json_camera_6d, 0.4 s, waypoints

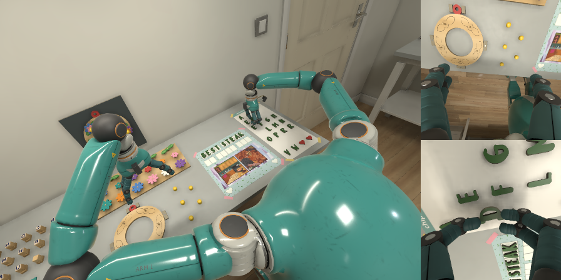R 229 -105 1050, 18 70 69, 36 61 -71, 27, tips 0 -24 129, 12 22 131, -12 20 130. L -189 139 602, 18 70 69, 82 -50 30, 126, tips 0 75 145, 12 -74 147, -12 -74 147. Base. Camera 717, -17 -70 -69
{"right": {"position": [0.229, -0.105, 1.050], "rotation": [0.916, -0.374, 0.144, 0.359, 0.608, -0.708], "gripper": 0.027, "thumb": [0.000, -0.024, 0.129], "index": [0.012, 0.022, 0.131], "middle": [-0.012, 0.020, 0.130]}, "left": {"position": [-0.189, 0.139, 0.602], "rotation": [-0.552, -0.512, 0.659, 0.815, -0.497, 0.297], "gripper": 0.126, "thumb": [0.000, 0.075, 0.145], "index": [0.012, -0.074, 0.147], "middle": [-0.012, -0.074, 0.147]}, "base": [0.000, 0.000, 0.000]}

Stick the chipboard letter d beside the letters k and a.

{"right": {"position": [0.196, -0.041, 1.000], "rotation": [0.917, -0.372, 0.147, 0.359, 0.604, -0.712], "gripper": 0.024, "thumb": [0.000, -0.021, 0.129], "index": [0.012, 0.019, 0.130], "middle": [-0.012, 0.019, 0.130]}, "left": {"position": [-0.189, 0.139, 0.602], "rotation": [-0.552, -0.512, 0.658, 0.815, -0.497, 0.297], "gripper": 0.126, "thumb": [0.000, 0.075, 0.145], "index": [0.012, -0.074, 0.147], "middle": [-0.012, -0.074, 0.147]}, "base": [0.000, 0.000, 0.000]}
